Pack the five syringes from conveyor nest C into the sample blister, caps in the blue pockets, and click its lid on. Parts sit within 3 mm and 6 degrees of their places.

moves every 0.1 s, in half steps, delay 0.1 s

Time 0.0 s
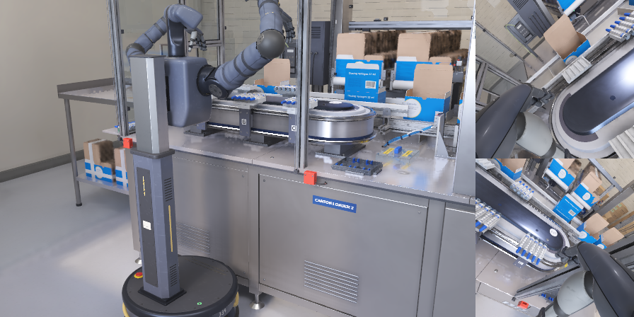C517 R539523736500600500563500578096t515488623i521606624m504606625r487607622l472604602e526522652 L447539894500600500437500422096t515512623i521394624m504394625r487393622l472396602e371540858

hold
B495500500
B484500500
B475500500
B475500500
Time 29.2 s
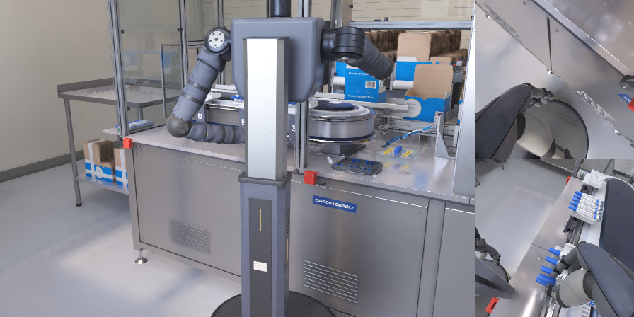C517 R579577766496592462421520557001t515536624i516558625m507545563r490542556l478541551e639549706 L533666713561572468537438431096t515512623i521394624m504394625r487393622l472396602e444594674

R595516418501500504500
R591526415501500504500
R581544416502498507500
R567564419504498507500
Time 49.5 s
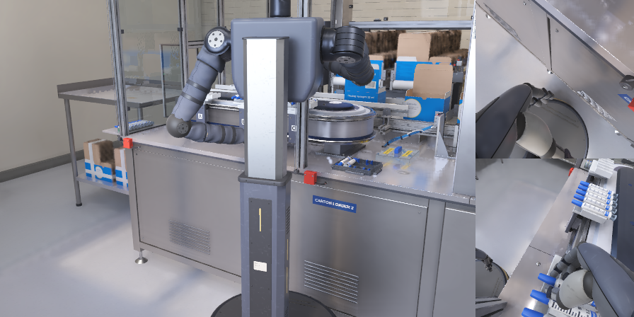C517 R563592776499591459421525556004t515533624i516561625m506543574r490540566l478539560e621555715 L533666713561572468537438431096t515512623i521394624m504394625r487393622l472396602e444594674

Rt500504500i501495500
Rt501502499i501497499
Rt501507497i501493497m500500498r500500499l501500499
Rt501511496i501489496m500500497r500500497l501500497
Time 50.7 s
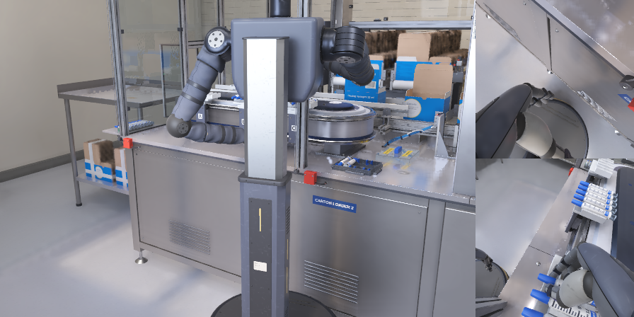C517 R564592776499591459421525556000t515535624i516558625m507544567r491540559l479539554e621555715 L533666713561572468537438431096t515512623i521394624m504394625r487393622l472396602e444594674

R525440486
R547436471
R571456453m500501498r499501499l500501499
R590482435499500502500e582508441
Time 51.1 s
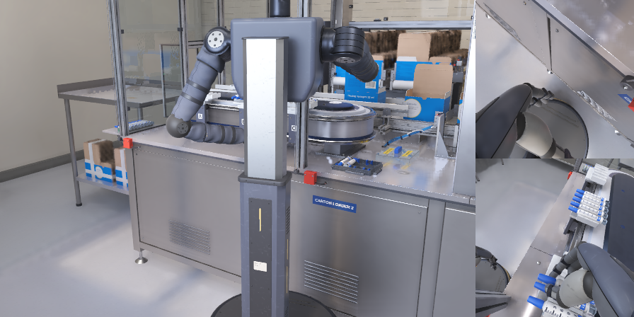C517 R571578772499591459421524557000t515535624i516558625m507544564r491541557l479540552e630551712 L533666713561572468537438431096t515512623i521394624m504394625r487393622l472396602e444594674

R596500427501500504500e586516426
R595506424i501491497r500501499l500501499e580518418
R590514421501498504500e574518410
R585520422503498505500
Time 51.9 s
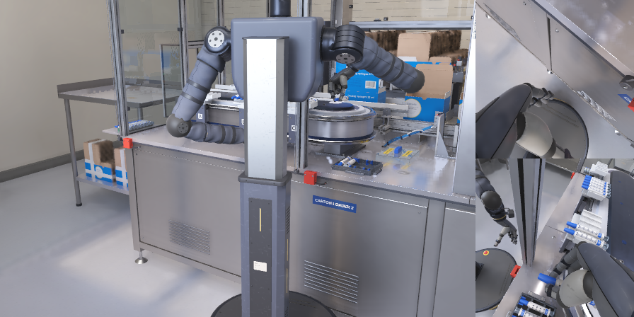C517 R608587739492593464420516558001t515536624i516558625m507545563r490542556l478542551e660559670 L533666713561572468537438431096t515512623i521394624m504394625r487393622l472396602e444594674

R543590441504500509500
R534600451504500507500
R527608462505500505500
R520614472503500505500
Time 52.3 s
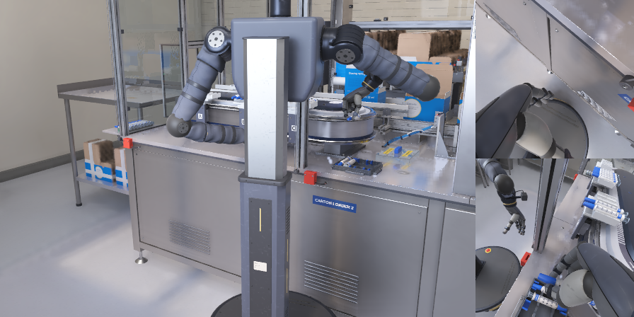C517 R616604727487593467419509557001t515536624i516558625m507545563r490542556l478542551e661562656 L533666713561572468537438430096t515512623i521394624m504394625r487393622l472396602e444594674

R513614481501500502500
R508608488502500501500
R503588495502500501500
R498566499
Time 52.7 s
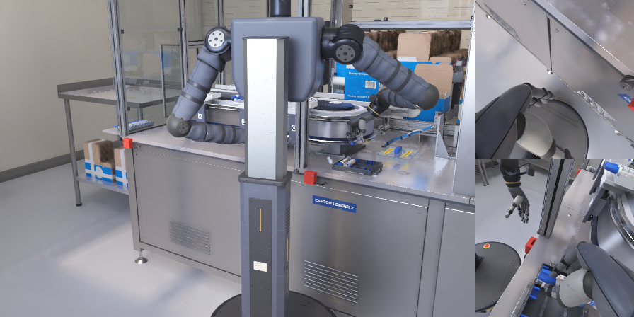C517 R619629723485594468419506558001t515536624i516558625m507545563r490542556l478542551e658569650 L533666713561572468537438431096t515512623i521394624m504394625r487393622l472396602e444594674

R498536501
Re502498501
hold
hold
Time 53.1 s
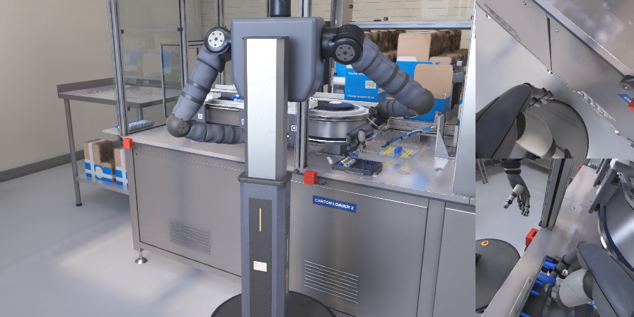C517 R619638723484594469418506558001t515536624i516558625m507545563r490542556l478542551e656572651 L533666713561572468537438431096t515512623i521394624m504394625r487393622l472396602e444594674

Rt502511496r500501500
R501502498
R505512495500506500500
R508526494502510501500
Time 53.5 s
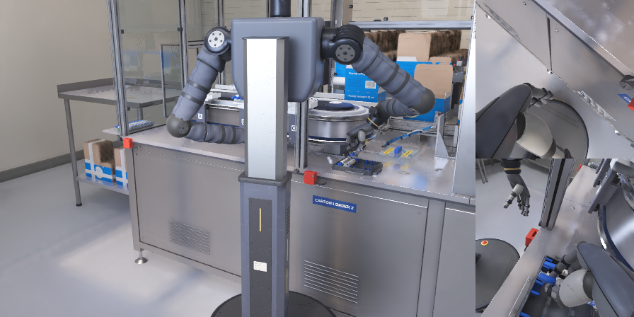C517 R619638723485594469418506558001t515536624i516558625m507545563r490542556l478542551e656572651 L533666713561572468537438431096t515512623i521394624m504394625r487393622l472396602e444594674

R508534494502510501500
R503534497
R500532500
R500528500
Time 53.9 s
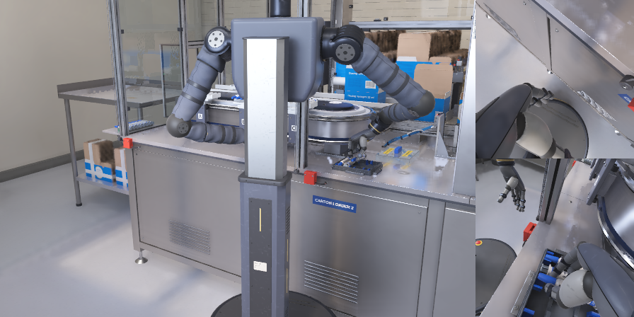C517 R621645722482594470422505563001t515536624i516558625m507545563r490543556l478542551e655574649 L533666713561572468537438430096t515512623i521394624m504394625r487393622l472396602e444594674

R500516500
R500504500
hold
hold
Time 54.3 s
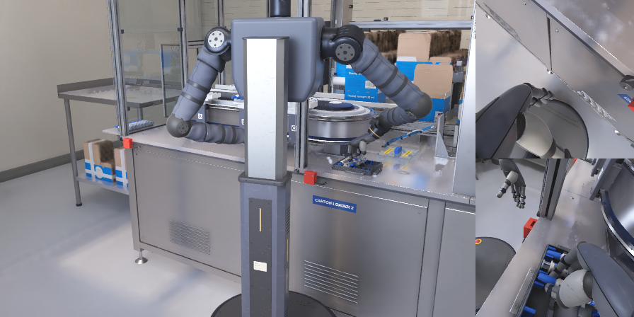C517 R621648722482594470422505562001t515536624i516558625m507545563r490543556l478542551e653575650 L533666713561572468537438431096t515512623i521394624m504394625r487393622l472396602e444594674

Rt501505499i501495499
Rt499500500i500499500
Rt500498500i500501500
Rt500497500i499503500
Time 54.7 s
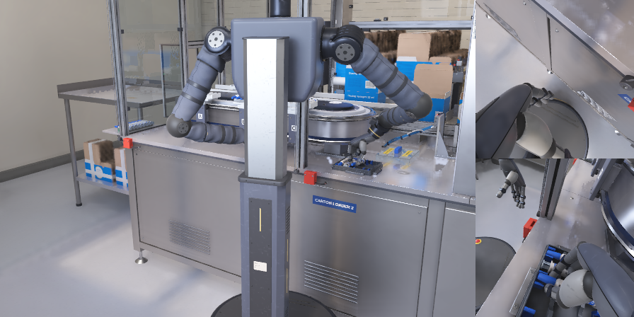C517 R621648722482594470422505562002t515535624i516559626m507545563r490543556l478542551e653575650 L533666713561572468537438431096t515512623i521394624m504394625r487393622l472396602e444594674

hold
hold
Rt500499500i500501500m500498503r500500503l500499503
Rt500499500i500501500m500498505r500499504
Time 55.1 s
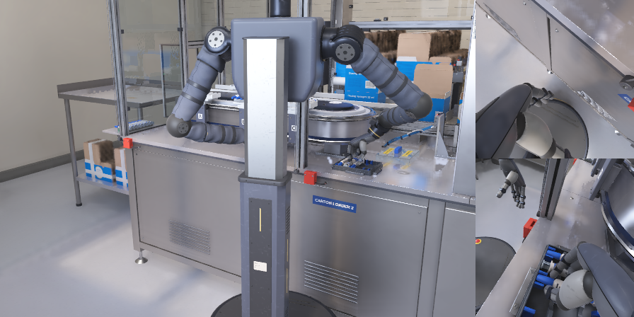C517 R621648722482594471422505562006t515532624i515561626m507545563r490543556l478542551e653575650 L533666713561572468537438431096t515512623i521394624m504394625r487393622l472396602e444594674

Ri500501500m500499507r500498507l501498506
Rt500499500i500501500m500500506l500499503
Rm500500503r499500503
Rm499500502r500500502l500500502
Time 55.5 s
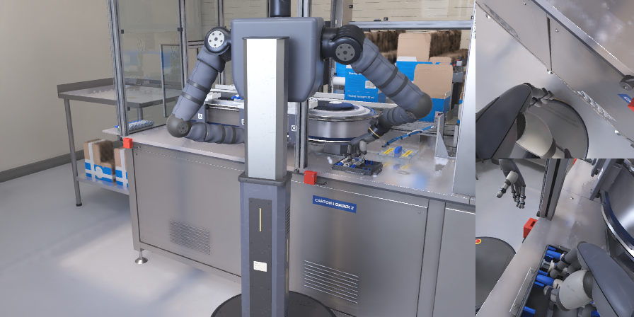C517 R621648722483594471422505562006t515531624i515563626m507543571r490541563l478540556e653575650 L533666713561572468537438431096t515512623i521394624m504394625r487393622l472396602e444594674

Rm499500502r500500502
R500484500t500501500i500497499m500501503r500499502l501499503
R500456500t501506499i501493498m500501501r500499500l501500501
R499422502t500501500i500498499m500501502r500500501l500500501
R497398503t500504499i500496499m500500499r500500499
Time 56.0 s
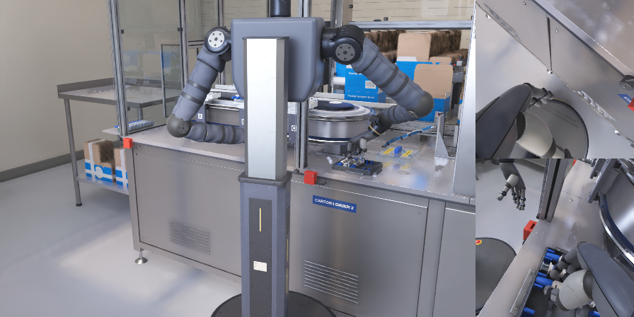C517 R621644722483594471422505563004t515533624i516560625m506544573r490540565l479539559e655574649 L533666713561572468537438431096t515512623i521394624m504394625r487393622l472396602e444594674

R494384507498500499500t500497501i499504501m500500501r500500501l500500501
R489378510496500499500t500502500i500499500
R485378519497498497500t501506499i501495499m500500498r500500498l501500498
R478382527495498497500t500499501i500501501m500500501r500500501l501500500e514470541
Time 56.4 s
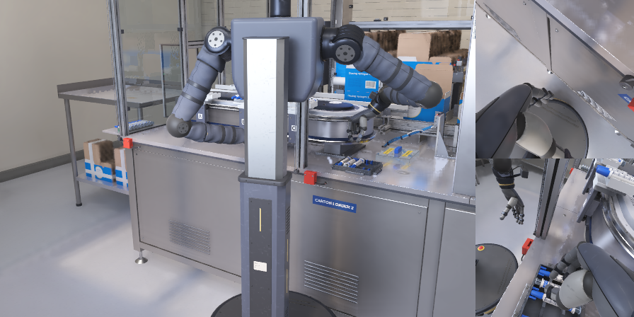C517 R619616723484594470422507562002t515534624i516559625m506544574r490540566l479539559e661563649 L533666713561572468537438431096t515512623i521394624m504394625r487393622l472396602e444594674

R470388542493498494500m500500501r500500501l500500501e506476564
R463396554493496494500t499495501e495484588
R451408566494496492500
R442420576492498492500
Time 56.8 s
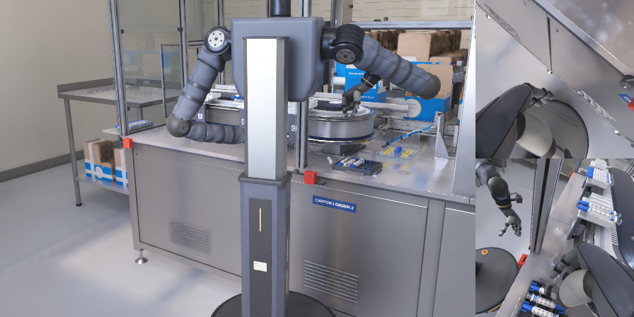C517 R614595731488593466421512561004t515533625i516560626m506544574r490540566l479539560e662560661 L533666713561572468537438430096t515512623i521394624m504394625r487393622l472396602e444594674

R431436581492498492500
R419452584494496492500
R414468582495496495500
R408482581497498495500
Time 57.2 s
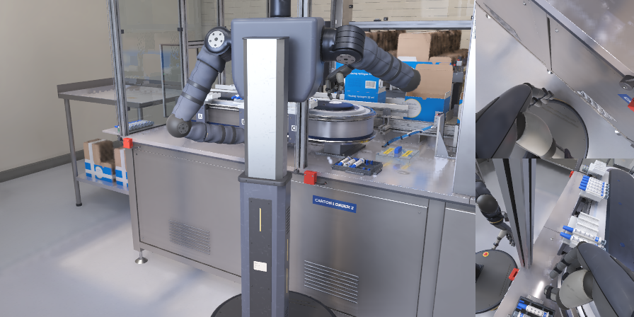C517 R599581748495592461421520558005t515532624i516561626m506544574r490540566l479539560e653557687 L533666713561572468537438430096t515512623i521394624m504394625r487393622l472396602e444594674

R404494578499500496500
R404504573501500496500
R415518562501500498500
R434530544
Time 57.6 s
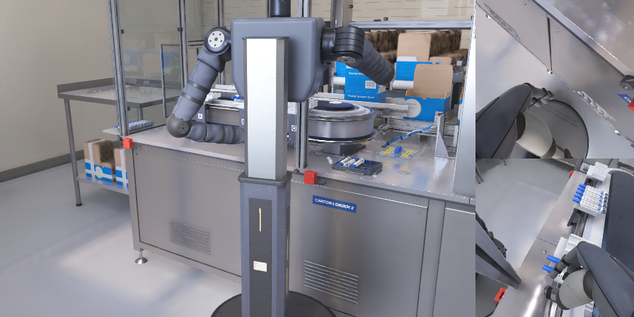C517 R579578765498591458421524556005t515532624i516561626m506544574r490540566l479539560e636553708 L533666713561572468537438431096t515512623i521394624m504394625r487393622l472396602e444594674

R460530524
R485518508
hold
hold
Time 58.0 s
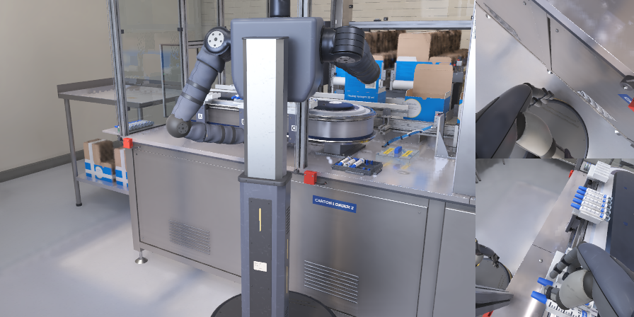C517 R569583772499591458421525556005t515532624i516561626m506544574r490540566l479539560e626553713 L533666713561572468537438431096t515512623i521394624m504394625r487393622l472396602e444594674

hold
R500516500
R500532500
R500536500
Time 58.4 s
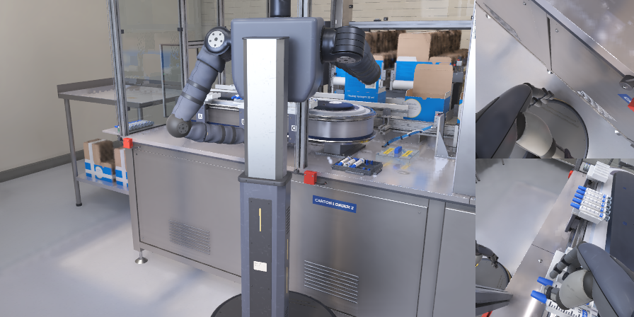C517 R569585772498591459421524557005t515532624i516561626m506544574r490540566l479539560e627554713 L533666713561572468537438431096t515512623i521394624m504394625r487393622l472396602e444594674

R500530500
R500518500
hold
hold
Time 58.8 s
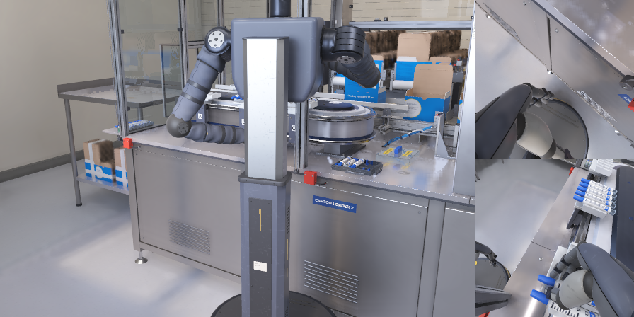C517 R569591772498591459421524557005t515532624i516561626m506544574r490540566l479539560e626557712 L533666713561572468537438431096t515512623i521394624m504394625r487393622l472396602e444594674

Rt500505500i500495500
Rt500506500
Ri500494500
Rt501504498i501495498r500500499l500500499
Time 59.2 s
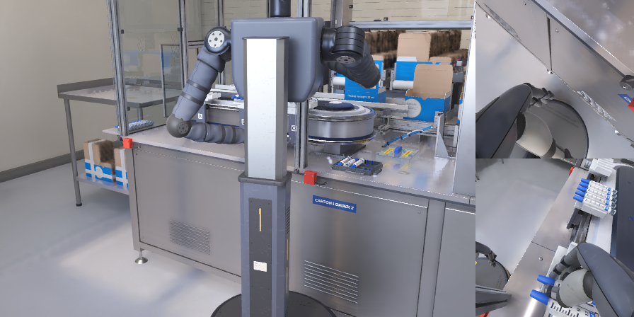C517 R569591772498591459421524557002t515534625i515559626m506544574r490540566l479539560e626557712 L533666713561572468537438431096t515512623i521394624m504394625r487393622l472396602e444594674

Rt501508497i502491496m500500497r500500497l500500498
Rt501512496i502488495l501500497
Rm500500497r500500497
Rt501513496m500500497r500500497l501501497
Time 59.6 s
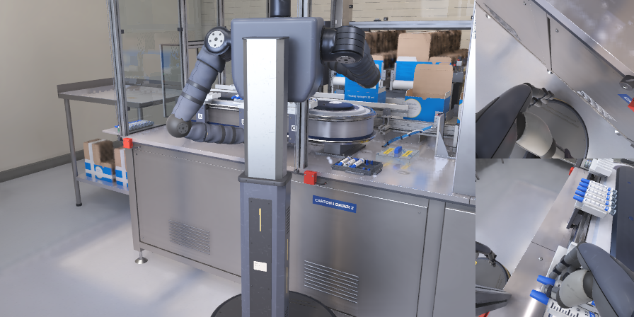C517 R569591772498591459421524557001t515534625i516557625m506544572r490540564l479539558e626557712 L533666713561572468537438431096t515512623i521394624m504394625r487393622l472396602e444594674

Rm500500497r500500497
Rm500500497r500500497l500500498
Rt502512496m500500497r500500497l500500498
R500496500
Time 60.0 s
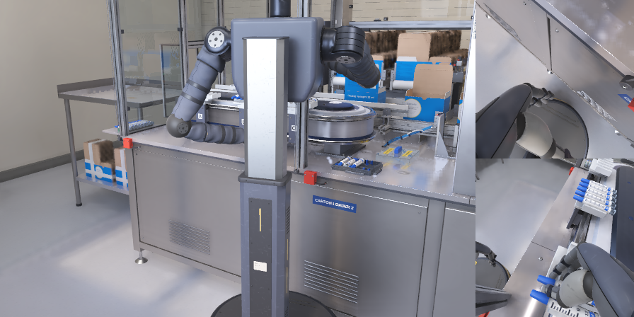C517 R569591772498591459421524557001t515535624i516557625m507544568r490540560l479540555e626557712 L533666713561572468537438431096t515512623i521394624m504394625r487393622l472396602e444594674

R500476500m500500497r500501497l500501498e507482504
R505452497500502500500
R527436491500508500500m500500497l500501498
R557434482500518500500
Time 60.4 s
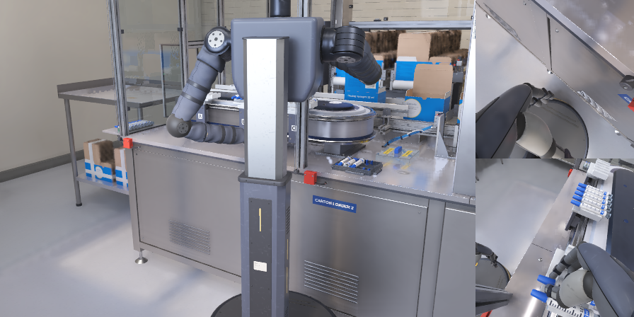C517 R570584772498591459422524558001t515535624i516558625m507544565r490541557l479541553e628554712 L533666713561572468537438431096t515512623i521394624m504394625r487393622l472396602e444594674

R588460466500532500500m500501498r499501499
R608490453500546500500
R613510443498556499500
R605518441498560499500m500500499r500502499l500501499
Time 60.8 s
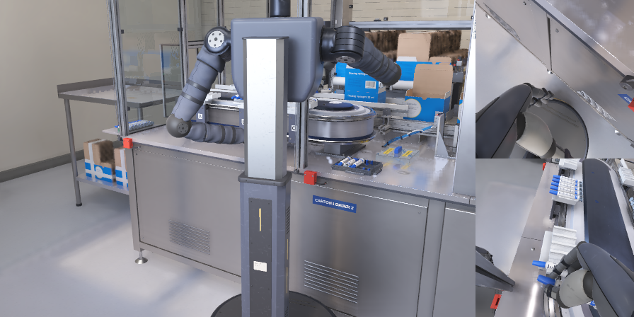C517 R589577764487591462441524577001t515535624i516558625m507545563r490542556l478541551e643553701 L533666713561572468537438431096t515512623i521394624m504394625r487393622l472396602e444594674

R594524443498562499500
R585528444498562499500
R578532449500562500500
R571538453500562500500
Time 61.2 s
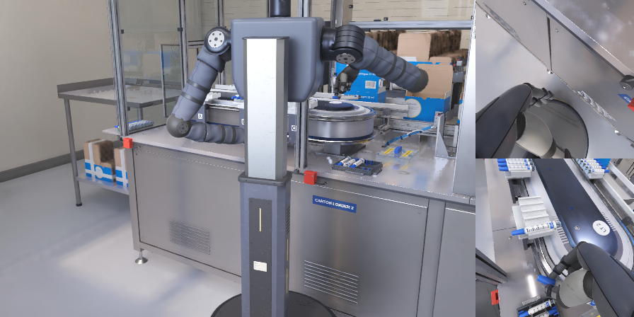C517 R611584750469591473489525596001t515535624i516557625m507545563r490543556l478542551e661557670 L533666713561572468537438431096t515512623i521394624m504394625r487393622l472396602e444594674

R563544457498562501500
R557546459498564501500
R547548463498564499500
R542550466498562499500e509488436
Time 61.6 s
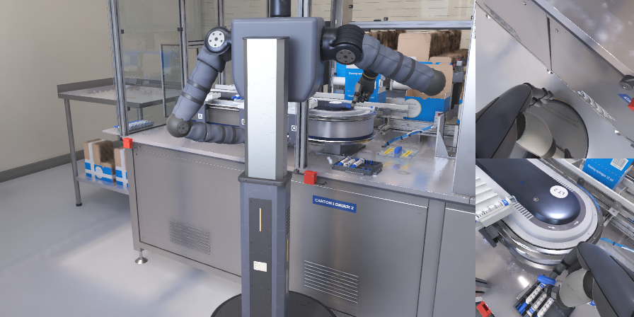C517 R622593743460591488529525592001t515535624i516557625m507545563r490543556l478542551e664556654 L533666713561572468537438431096t515512623i521394624m504394625r487393622l472396602e444594674

R539550469500562500500
R535552470500564500500
R530552473498564499500
R525552476498564499500
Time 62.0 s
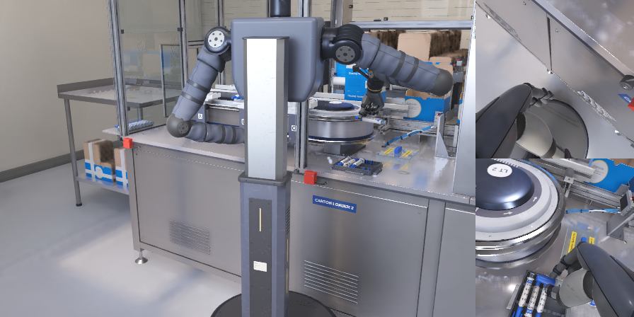C517 R630604737458591507568526569001t515535624i516557625m507545563r490543556l478542551e665555642 L533666713561572468537438431096t515512623i521394624m504394625r487393622l472396602e444594674

R522552479500564500500
R520552480500564500500
R515552483499564502500
R512552487499564502500
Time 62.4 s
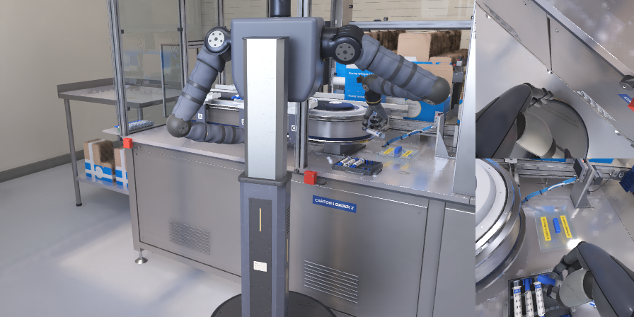C517 R636617733467590528593527524001t515535624i516557625m507545563r490543556l478542551e661564639 L533666713561572468537438430096t515512623i521394624m504394625r487393622l472396602e444594674

R506552491498564499500e467556524
R501554496498564499500e461558531
R493556504500564500500e452564539
R487556509500562500500
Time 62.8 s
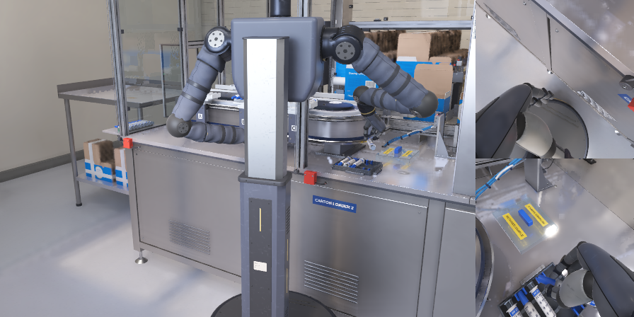C517 R637627732481590538595527483001t515535624i516558625m507545563r490543556l478542551e655573643 L533666713561572468537438431096t515512623i521394624m504394625r487393622l472396602e444594674

R479552517500556500500
R475546522500548500500
R481528516498528499500
R495508505498510499500
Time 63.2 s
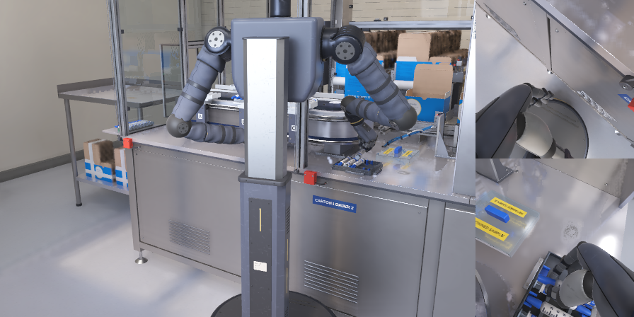C517 R633638736497590543580528447001t515535624i516557625m507545563r490543556l478542551e641588654 L533666713561572468537438431096t515512623i521394624m504394625r487393622l472396602e444594674

hold
hold
hold
hold
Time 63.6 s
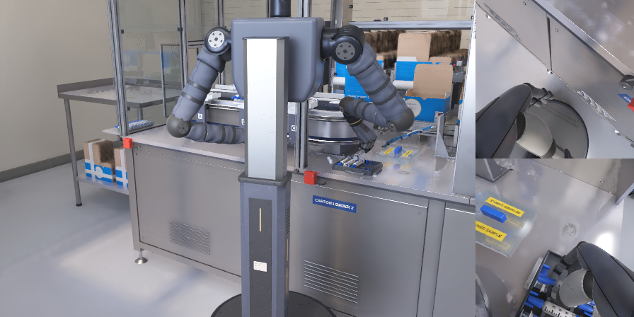C517 R634638736498590543580527446001t515535624i516557625m507545563r490543556l478542551e640588654 L533666713561572468537438430096t515512623i521394624m504394625r487393622l472396602e444594674

hold
R511508490500506500500
R524518482500510500500
R523530483500510500500
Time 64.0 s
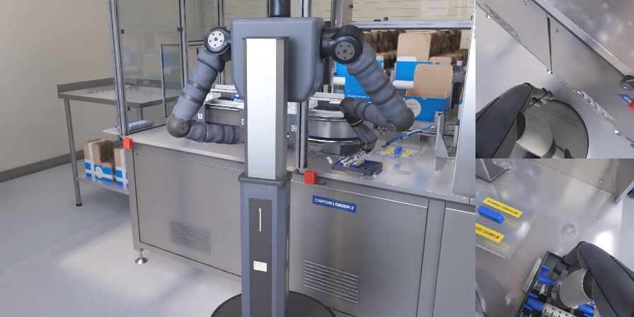C517 R635639735499591542578527444001t515535624i516557625m507545563r490543556l478542551e641588654 L533666713561572468537438431096t515512623i521394624m504394625r487393622l472396602e444594674

R516536488502508501500
R506538493e497502495
R502534499
R500520500
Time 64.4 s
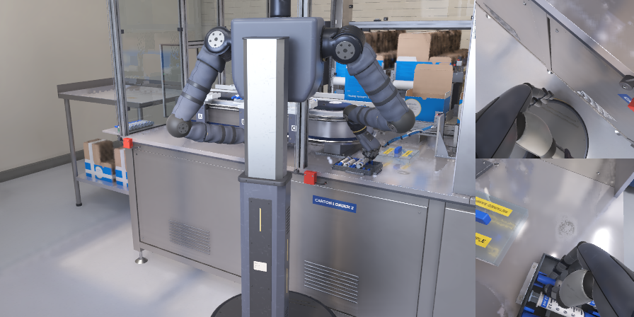C517 R638647732500590543576528441001t515535624i516557625m507545563r490543556l478542551e640588651 L533666713561572468537438430096t515512623i521394624m504394625r487393622l472396602e444594674

hold
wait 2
Rt501506498i501495498
Rt499500500i500499500
Rt500499500i500502500
